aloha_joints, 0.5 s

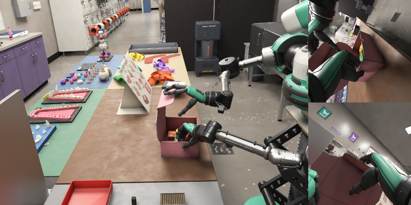R joints 78 24 -94 106 -28 -85 97, 596 20 1014, 87 0 -49, 49 -1 87, 96, tips 15 -13 123, 21 105 124, 4 107 125, -13 107 121, -28 104 102. L joints 47 53 -51 101 96 -40 -77, 550 115 868, 52 -22 -83, 2 97 -24, 6, tips 15 -37 124, 21 -57 125, 3 -59 126, -12 -59 121, -27 -55 109. Torso joints 239. Base. Camera 564 1059 1476, 10 -91 -40, -99 -9 -5
[0.827, 0.918, -0.885, 1.757, 1.671, -0.690, -1.339, 0.06, 0.015, -0.037, 0.124, 0.021, -0.057, 0.125, 0.003, -0.059, 0.126, -0.012, -0.059, 0.121, -0.027, -0.055, 0.109, 1.369, 0.417, -1.635, 1.846, -0.488, -1.482, 1.695, 1.00, 0.015, -0.013, 0.123, 0.021, 0.105, 0.124, 0.004, 0.107, 0.125, -0.013, 0.107, 0.121, -0.028, 0.104, 0.102, 0.239, 0.000, 0.000, 0.000]

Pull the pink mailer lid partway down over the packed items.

[0.826, 0.918, -0.885, 1.753, 1.673, -0.689, -1.340, 0.00, 0.017, -0.041, 0.123, 0.021, -0.055, 0.124, 0.004, -0.053, 0.123, -0.012, -0.060, 0.121, -0.027, -0.054, 0.109, 1.408, 0.402, -1.508, 1.810, -0.167, -1.400, 1.545, 1.00, 0.015, -0.013, 0.123, 0.021, 0.106, 0.124, 0.004, 0.107, 0.125, -0.013, 0.107, 0.122, -0.029, 0.104, 0.102, 0.238, 0.000, 0.000, 0.000]
